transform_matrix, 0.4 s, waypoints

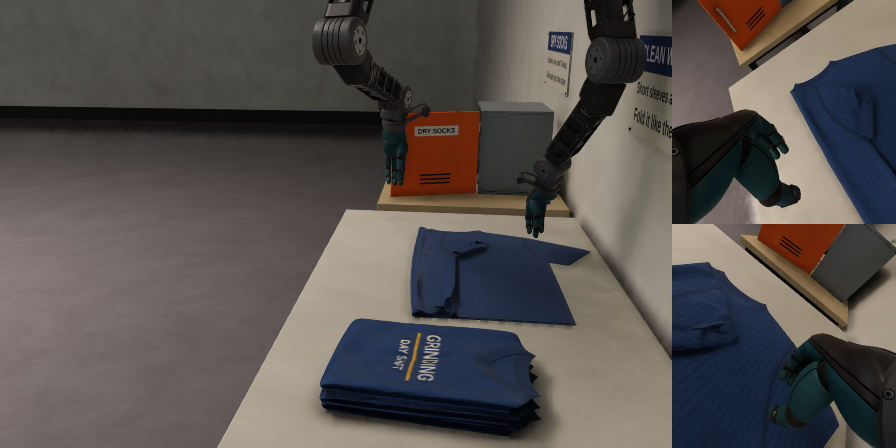R 195 -202 872, -10 0 -100, 99 1 -10, 37, tips 15 21 124, 21 73 125, 4 73 125, -12 74 122. L 159 176 1024, -39 0 -92, -92 -1 39, 47, tips 14 -16 124, 21 -78 125, 4 -78 125, -12 -78 122. Base. Camera -1683 200 1419, 96 8 -27, 8 -100 0
right matrix: -0.009 0.995 -0.100 0.195 1.000 0.009 -0.001 -0.202 0.000 -0.100 -0.995 0.872; gripper: 0.037; thumb: 0.015 0.021 0.124; index: 0.021 0.073 0.125; middle: 0.004 0.073 0.125; ring: -0.012 0.074 0.122
left matrix: 0.008 -0.922 -0.386 0.159 -1.000 -0.007 -0.005 0.176 0.002 0.386 -0.922 1.024; gripper: 0.047; thumb: 0.014 -0.016 0.124; index: 0.021 -0.078 0.125; middle: 0.004 -0.078 0.125; ring: -0.012 -0.078 0.122
base: 0.000 0.000 0.000

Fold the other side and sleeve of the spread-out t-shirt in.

right matrix: -0.009 0.994 -0.106 0.195 1.000 0.009 0.002 -0.202 0.003 -0.106 -0.994 0.872; thumb: 0.015 0.020 0.124
left matrix: 0.009 -0.926 -0.378 0.159 -1.000 -0.007 -0.006 0.176 0.003 0.378 -0.926 1.024; thumb: 0.015 -0.016 0.124
base: 0.000 0.000 -0.269
